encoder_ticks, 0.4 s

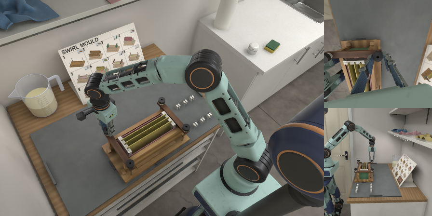R joints -16 40 25 85 -19 59 -58, 501 301 168, 0 -1 -100, 97 23 0, 32. Torso joints 447. Base. Camera 0 470 1052, 42 -39 -82, -60 -80 8
1863,2499,2330,3017,1834,2724,1391,32,447,0,0,2048

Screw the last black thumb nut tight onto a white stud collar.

1775,2483,2201,3012,1928,2714,1894,0,447,0,0,2048
